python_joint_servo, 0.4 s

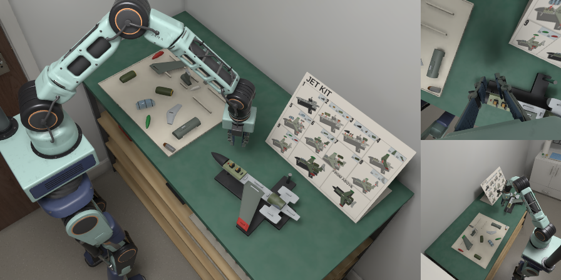R joints 18 46 -24 92 38 48 78, 512 -280 118, 14 11 -98, 65 -76 1, 25. Torso joints 455. Base. Camera -73 -856 1203, 38 47 -80, 78 -62 0
arm.servo_j([0.315, 0.799, -0.426, 1.614, 0.665, 0.838, 1.355])
arm.gripper.move(0.025)
torso.move(0.455)
base.move(0.000, 0.000, 0.000)

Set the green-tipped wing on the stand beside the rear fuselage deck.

arm.servo_j([0.158, 0.801, -0.317, 1.592, 0.493, 0.856, 1.107])
